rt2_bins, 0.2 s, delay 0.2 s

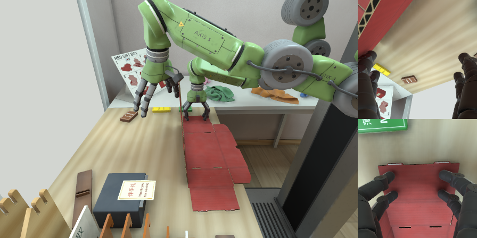R 446 -227 798, 0 0 -100, -100 -2 0, 70, tips 18 -43 146, 18 42 147, -18 43 146, -18 -43 146. L 599 25 1006, 9 -23 -97, 68 72 -11, 126, tips 19 74 147, 18 -73 147, -18 -74 147, -18 74 147. Base. Camera 528 568 1258, 0 -86 -51, -100 0 -1

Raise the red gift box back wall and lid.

0 128 128 128 128 128 128 111 128 128 128 128 128 128 128 128 128 128 128 128 127 131 94 107 120 77 0 128 128 128 128 128 128 128 128 128 128 128 128 128 128 128
